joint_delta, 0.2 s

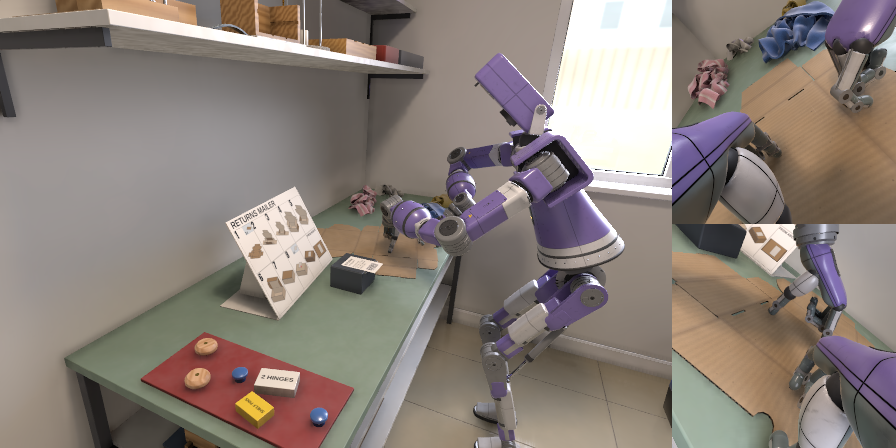R joints 101 43 -125 134 1 -69 104, 372 -71 800, 9 8 -99, 95 29 11, 30, tips 16 16 107, 16 78 108, 6 44 74, -10 40 66. L joints 73 22 -55 82 71 -65 -40, 516 -9 813, 2 -2 -100, -17 99 -2, 70, tips 8 12 121, 16 -101 125, 6 -44 75, -10 -40 66. Torso joints 424. Base. Camera 309 1420 1410, 28 -90 -34, -95 -31 2

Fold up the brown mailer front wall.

R499499503486489509502485t498505497i500500500m500500500r500500500 L496495492481502497485485t504496502i504507502m500500500r500500500 B500500500
